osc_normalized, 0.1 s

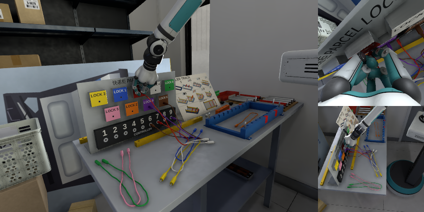R 595 534 240, 54 24 -81, -74 -32 -59, 24, tips 0 16 123, 11 4 144, -15 -20 76, 12 -15 98, -12 3 145. Base. Camera -194 640 386, 94 -23 -27, -25 -97 -7

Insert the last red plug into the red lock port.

[0.000, 0.000, 0.000, 0.000, 0.000, 0.000, 0.61, 0.000, 0.002, -0.006, 0.073, 0.001, 0.025, 0.000, 0.000, 0.000, 0.000, 0.000, 0.000, -0.075, 0.000, 0.026, 0.000, 0.000, 0.000]
